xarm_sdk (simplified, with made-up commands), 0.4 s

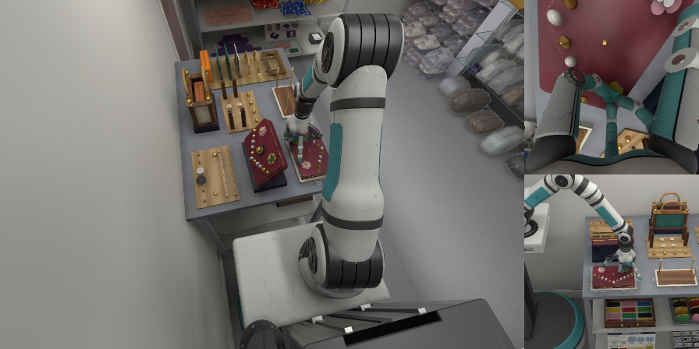R 580 -97 51, 0 0 -100, 48 88 0, 20, tips 0 -17 133, 109 -35 132, 10 14 133, -11 15 132, -106 -35 136. Base. Head -12 60. Camera 8 173 825, 49 -10 -87, -21 -98 0
arm.set_servo_cartesian([580.3, -97.4, 50.9, 179.8, 0.1, 151.1])
arm.set_gripper_position(105)
arm.move_thumb(0.0, -17.4, 132.8)
arm.move_index(109.3, -35.3, 132.4)
arm.move_middle(10.0, 14.3, 132.5)
arm.move_ring(-10.9, 14.9, 132.2)
arm.move_little(-105.6, -34.6, 135.5)
base.move(0.0, 0.0, 0.0)
head.move(-11.8, 60.0)

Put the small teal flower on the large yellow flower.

arm.set_servo_cartesian([580.0, -97.1, 47.8, 179.8, 0.1, 151.1])
arm.set_gripper_position(100)
arm.move_thumb(0.0, -17.5, 132.1)
arm.move_index(110.1, -35.4, 131.7)
arm.move_middle(9.8, 13.5, 132.3)
arm.move_ring(-10.5, 14.2, 132.3)
arm.move_little(-110.3, -35.8, 131.6)
base.move(0.2, 0.0, 0.0)
